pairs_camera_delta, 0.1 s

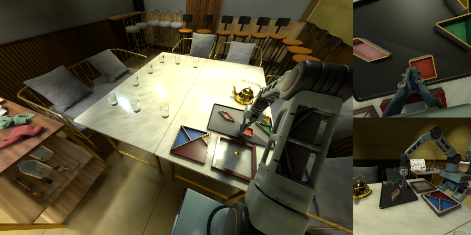R 445 76 791, 0 66 75, 93 28 -25, 2. Base. Camera 677, 0 -67 -74

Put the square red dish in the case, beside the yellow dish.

position x=+0 y=-1 z=-2 grip=-2 | base forward=+0 left=+0 turn_left=+0.0
